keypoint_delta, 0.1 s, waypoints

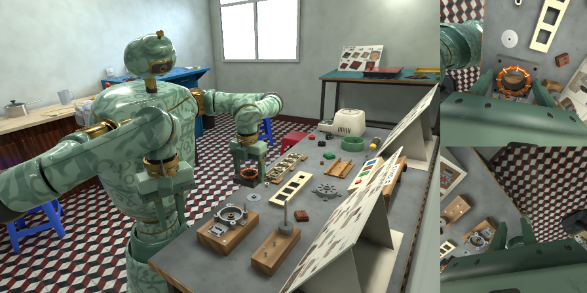R -135 372 490, 0 100 -2, -89 -1 -46, 30. L 58 446 793, 0 100 1, 79 0 -61, 78. Base. Camera 581, -3 39 92, 100 8 0

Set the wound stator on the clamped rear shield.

R500500499499500503499500502 L465498448493499511503499490 B500500500
